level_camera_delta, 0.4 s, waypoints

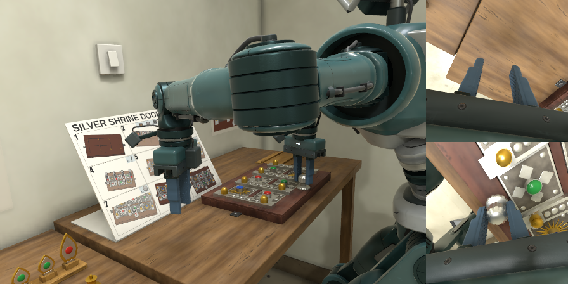R 246 301 861, -1 100 1, -57 -1 82, 29. L -77 245 591, 0 100 0, 29 0 96, 40. Base. Camera 359, -1 21 98, 100 5 0

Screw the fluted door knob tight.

R500500500499595500471 L500500499499501499501 B500500500
